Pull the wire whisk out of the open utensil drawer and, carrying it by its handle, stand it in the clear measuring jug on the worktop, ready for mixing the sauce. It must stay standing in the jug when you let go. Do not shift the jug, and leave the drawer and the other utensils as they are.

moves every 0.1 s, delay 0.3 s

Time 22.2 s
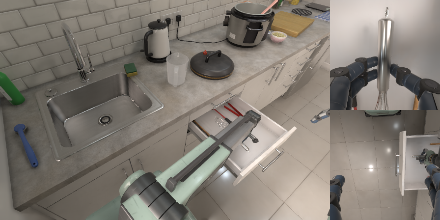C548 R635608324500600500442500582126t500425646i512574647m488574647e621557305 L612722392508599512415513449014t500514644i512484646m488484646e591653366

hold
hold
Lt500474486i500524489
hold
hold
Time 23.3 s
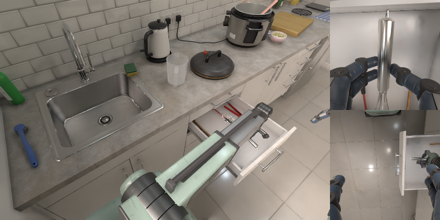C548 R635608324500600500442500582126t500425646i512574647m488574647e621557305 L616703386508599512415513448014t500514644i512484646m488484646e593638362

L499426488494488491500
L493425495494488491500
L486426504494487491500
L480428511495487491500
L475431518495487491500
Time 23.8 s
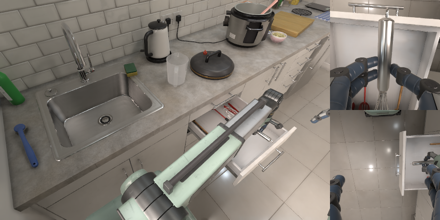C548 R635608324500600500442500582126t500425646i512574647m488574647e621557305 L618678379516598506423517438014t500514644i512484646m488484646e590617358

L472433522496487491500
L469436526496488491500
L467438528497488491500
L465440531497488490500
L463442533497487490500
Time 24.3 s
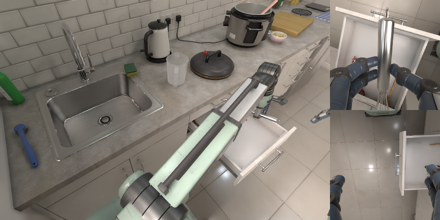C548 R635608324500600500442500582126t500425646i512574647m488574647e621557305 L611649383528596503438521424014t500514644i512484646m488484646e577595363

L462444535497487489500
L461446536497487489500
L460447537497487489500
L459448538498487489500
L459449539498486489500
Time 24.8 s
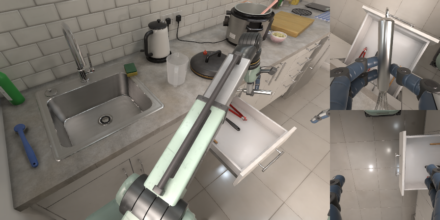C548 R635608324500600500442500582126t500425646i512574647m488574647e621557305 L598626395540591505456524414014t500514644i512484646m488484646e560577372

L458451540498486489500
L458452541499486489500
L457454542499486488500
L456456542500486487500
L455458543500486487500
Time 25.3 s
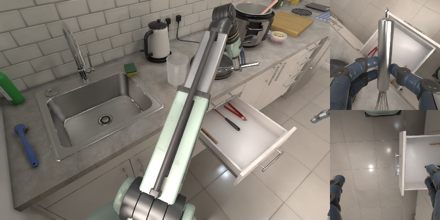C548 R635608324500600500442500582126t500425646i512574647m488574647e621557305 L582605411553584510476526406014t500514644i512484646m488484646e541563383

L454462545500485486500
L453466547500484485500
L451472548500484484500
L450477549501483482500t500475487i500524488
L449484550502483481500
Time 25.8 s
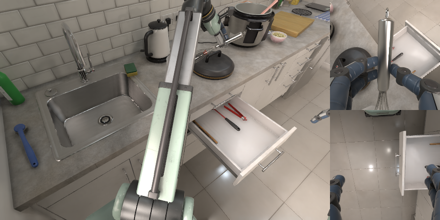C548 R635608324500600500442500582126t500425646i512574647m488574647e621557305 L564588429563574521500527404014t500514644i512484646m488484646e521553394

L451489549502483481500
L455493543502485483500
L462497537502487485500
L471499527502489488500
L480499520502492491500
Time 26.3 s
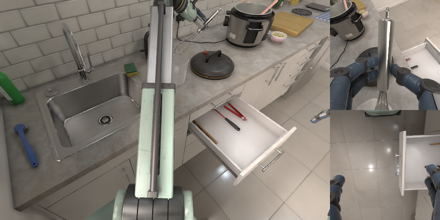C548 R635608324500600500442500582126t500425646i512574647m488574647e621557305 L545579449573557537528524407013t500515644i512484646m488484646e500554404

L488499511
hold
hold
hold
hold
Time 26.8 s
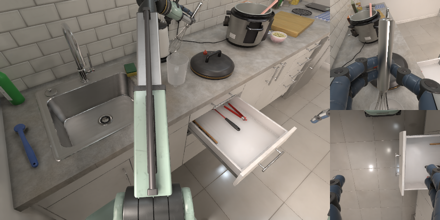C548 R635608324500600500442500582126t500425646i512574647m488574647e621557305 L533578461575544548544520413013t500515644i512484646m488484646e489560408

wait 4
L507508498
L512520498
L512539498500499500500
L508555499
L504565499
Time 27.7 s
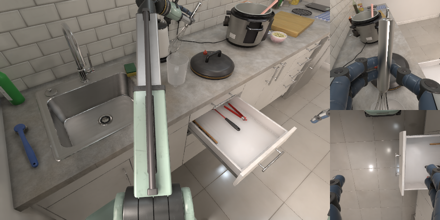C548 R635608324500600500442500582126t500425646i512574647m488574647e621557305 L534579461575544549545520413013t500515644i512484646m488484646e489561408

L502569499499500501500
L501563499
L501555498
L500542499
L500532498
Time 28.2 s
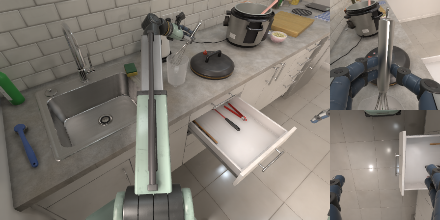C548 R635608324500600500442500582126t500425646i512574647m488574647e621557305 L536602461575544549545520413013t500515644i512484646m488484646e492579407

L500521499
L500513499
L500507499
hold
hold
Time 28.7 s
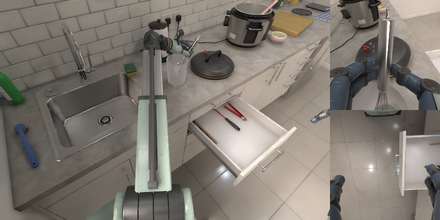C548 R635608324500600500442500582126t500425646i512574647m488574647e621557305 L536618461575545549545520413013t500515644i512484646m488484646e492594406

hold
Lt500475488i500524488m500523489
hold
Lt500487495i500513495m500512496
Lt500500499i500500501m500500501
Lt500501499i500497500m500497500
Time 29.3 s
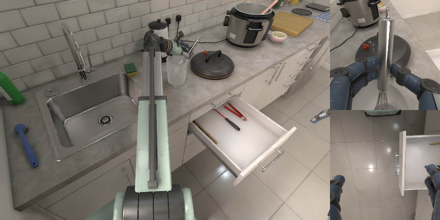C548 R635608324500600500442500582126t500425646i512574647m488574647e621557305 L536619461575545549545520413014t500515645i512484646m488484646e492595406

Lt500503499i500495500m500496500
Lt500507500i500492500m500492500
Lt500509500i500492500m500492500
Li500495500m500495500
Lt500503500m500498500
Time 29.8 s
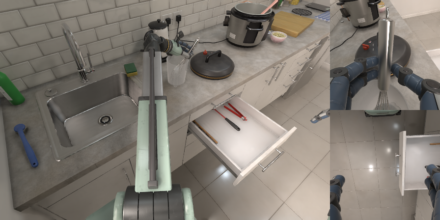C548 R635608324500600500442500582126t500425646i512574647m488574647e621557305 L536619461575545549545520413019t500518645i512482646m488482646e492595406

L499496498t500511500i500489500m500489500
L494491495t500512500i500488500m500488500
L486481490
L476470483
L468460478
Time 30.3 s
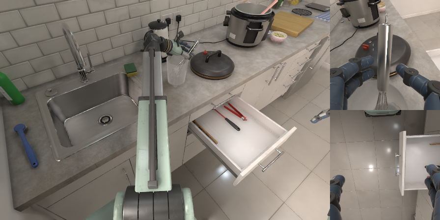C548 R635608324500600500442500582126t500425646i512574647m488574647e621557305 L536619461575545549545520413037t500527645i512473646m488474646e492595406

L463453474
L464455475t500500501
L468460478
L477471484
L487482490
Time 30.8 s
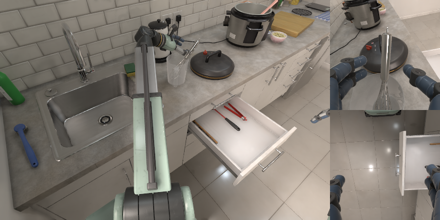C548 R635608324500600500442500582126t500425646i512574647m488574647e621557305 L527608455575545549545520413057t500538645i512463646m488464646e484586400

hold
hold
hold
hold
hold
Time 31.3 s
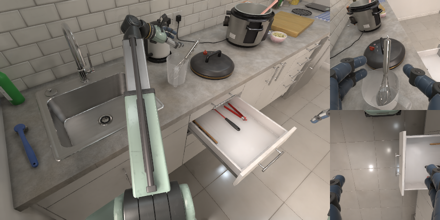C548 R635608324500600500442500582126t500425646i512574647m488574647e621557305 L518597449575545549545520413057t500538646i512463646m488464646e476577395

hold
hold
hold
hold
hold
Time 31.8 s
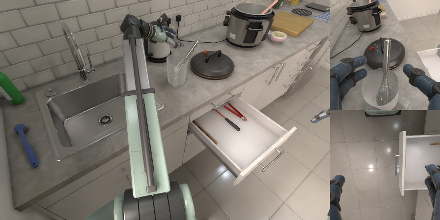C548 R635608324500600500442500582126t500425646i512574647m488574647e621557305 L518597449575545549545520413057t500538646i512463646m488464646e476577395

hold
hold
hold
hold
hold
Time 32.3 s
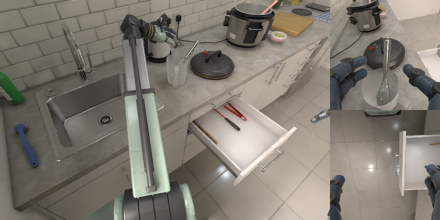C548 R635608324500600500442500582126t500425646i512574647m488574647e621557305 L518597449575545549545520413057t500538646i512463646m488464646e476577395

done
